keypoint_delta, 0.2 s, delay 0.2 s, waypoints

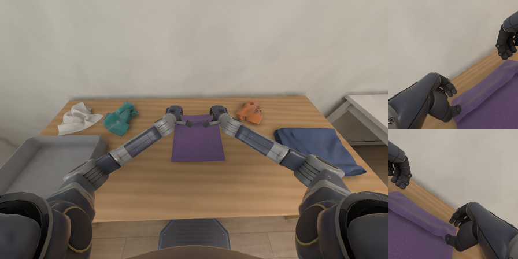R 107 553 528, -14 90 42, -8 -43 90, 27, tips 15 26 124, 21 67 125, 4 67 125, -13 67 122, -27 69 110. L -82 552 527, 12 90 42, -6 43 -90, 26, tips 15 -26 124, 20 -67 125, 4 -67 125, -13 -67 122, -28 -68 110. Base. Head 0 52. Camera 1427, 0 79 62, 100 0 0

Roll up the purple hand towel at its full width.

R501480538508509449504521469t500496500i500505501m500504501r500505500l500504500 L497481535495509446498520469t500504500i500496500m500496500r500494500l500494500 B500500500 E501500
